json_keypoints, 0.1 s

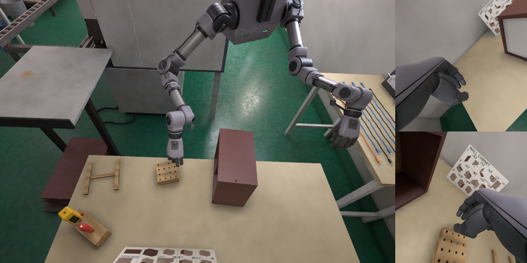R 438 -594 964, 0 1 -100, 93 -38 0, 18, tips 15 30 124, 22 63 125, 5 63 125, -11 40 66, -27 38 60. L 712 66 1112, 3 -2 -100, -76 65 -4, 16, tips 15 -31 124, 22 -62 125, 5 -62 125, -12 -63 122, -32 -64 110. Base. Camera 918 -746 1855, -54 28 -79, 42 91 3
{"right": {"points": [437.3, -594.7, 1083.8, 420.0, -586.4, 963.8, 455.1, -600.7, 963.8], "thumb": [15.1, 30.3, 124.5], "index": [21.9, 63.4, 125.1], "middle": [5.0, 63.0, 125.0], "ring": [-11.3, 40.2, 66.1], "little": [-27.1, 37.7, 59.5]}, "left": {"points": [708.7, 68.8, 1232.1, 698.2, 77.9, 1111.6, 725.9, 54.4, 1112.9], "thumb": [15.0, -31.0, 124.4], "index": [21.8, -62.4, 125.3], "middle": [5.0, -62.3, 125.5], "ring": [-12.2, -63.0, 121.5], "little": [-31.5, -63.7, 109.7]}, "base": [0.0, 0.0, 0.000]}

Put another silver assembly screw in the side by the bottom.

{"right": {"points": [423.7, -624.4, 1045.8, 407.3, -615.8, 925.7, 441.3, -632.8, 925.9], "thumb": [14.9, 29.9, 124.1], "index": [21.5, 63.1, 124.7], "middle": [5.0, 63.2, 125.0], "ring": [-11.3, 40.2, 66.2], "little": [-27.0, 37.6, 58.9]}, "left": {"points": [708.8, 68.7, 1232.0, 698.1, 78.0, 1111.4, 726.3, 54.2, 1112.7], "thumb": [15.3, -30.6, 124.2], "index": [21.4, -62.3, 126.0], "middle": [5.0, -62.4, 125.5], "ring": [-12.6, -63.1, 121.6], "little": [-31.2, -63.7, 109.7]}, "base": [-0.3, -0.1, 0.000]}
